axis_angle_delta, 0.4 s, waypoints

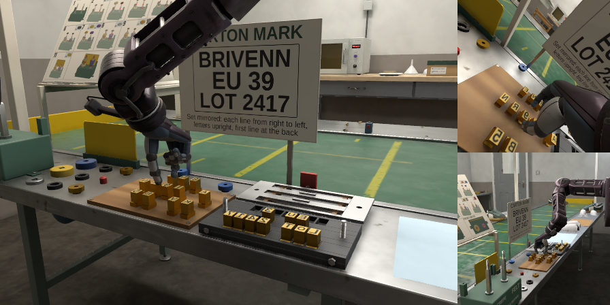R 438 36 45, -1 -2 -100, 100 -1 -1, 18, tips 12 18 104, 13 61 105, 6 37 62, -8 33 56, -18 32 50. Base. Camera -54 -371 242, 84 48 -24, 49 -87 -1

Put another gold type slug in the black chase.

position: 0.0 0.0 -0.6; rotation: 0.18 -0.97 0.18 0.1; gripper: 1.7; thumb: 0.0 0.2 0.0; index: 0.0 -0.2 0.0; middle: 0.0 0.0 0.0; ring: 0.0 0.0 0.0; little: 0.0 0.0 0.0
